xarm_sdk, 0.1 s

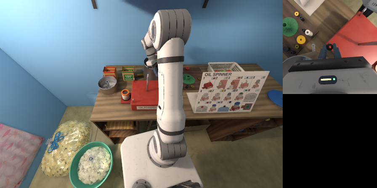R 527 -127 175, -38 -29 -88, -60 80 -1, 21. Base. Camera -3 133 689, 59 -15 -80, -24 -97 0
arm.set_servo_cartesian([527.5, -127.1, 174.9, -179.6, -28.5, -143.6])
arm.set_gripper_position(160)
base.move(0.0, 0.0, 0.0)

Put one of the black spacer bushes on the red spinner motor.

arm.set_servo_cartesian([517.5, -134.9, 166.7, -180.1, -28.8, -143.4])
arm.set_gripper_position(114)
